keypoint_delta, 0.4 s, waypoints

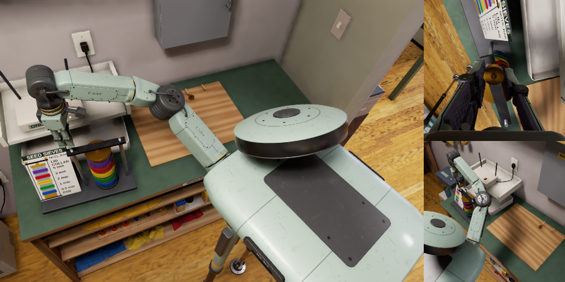R -381 858 607, 0 100 0, -11 0 99, 27. Base. Camera 1975, 8 80 59, 99 -11 0

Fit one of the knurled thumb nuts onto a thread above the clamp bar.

R488505487499500509498500492 B500500500
